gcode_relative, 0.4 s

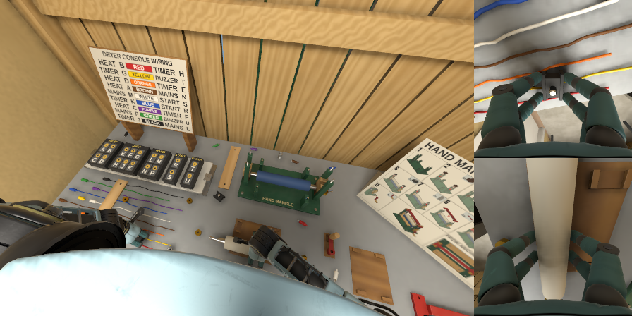R 216 -38 835, 1 0 -100, 100 0 0, 42, tips 19 -29 130, 19 30 131, -19 30 131, -19 -29 131. L 151 444 823, 0 0 -100, -26 -97 0, 30, tips 18 22 131, 19 -23 131, -19 -23 132, -19 23 131. Base. Camera 119 18 1617, 53 13 -84, 24 -97 0

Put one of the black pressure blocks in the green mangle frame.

T1 G91 G1 X0.0 Y0.0 Z0.0 A0.0 B0.0 C0.0 S27.6
T2 G91 G1 X0.0 Y0.0 Z0.0 A0.0 B0.0 C0.0 S11.9
T2 M100 (thumb) 0.0 -10.6 -4.8
T2 M100 (index) 0.0 17.9 -7.4
T2 M100 (middle) 0.0 17.7 -7.6
T2 M100 (ring) 0.0 -17.5 -7.7
